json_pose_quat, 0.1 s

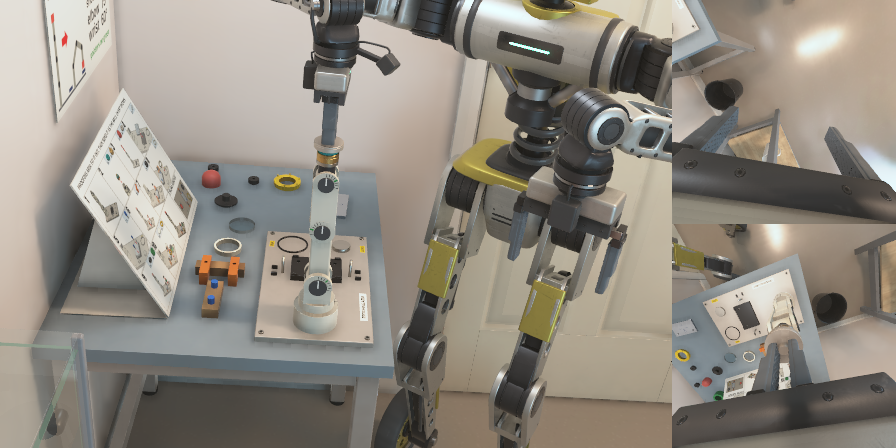R 448 -182 383, 0 0 -100, 89 46 0, 13. L 528 235 353, 0 0 -100, 0 100 0, 110. Base. Camera 1469 452 936, -74 -44 -51, -55 83 8
{"right": {"position": [0.448, -0.182, 0.383], "rotation": [0.001, 0.518, 0.855, 0.001], "gripper": 0.013}, "left": {"position": [0.528, 0.235, 0.353], "rotation": [0.000, 0.000, -1.000, 0.000], "gripper": 0.110}, "base": [0.000, 0.000, 0.000]}

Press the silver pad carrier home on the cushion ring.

{"right": {"position": [0.448, -0.182, 0.386], "gripper": 0.028}}
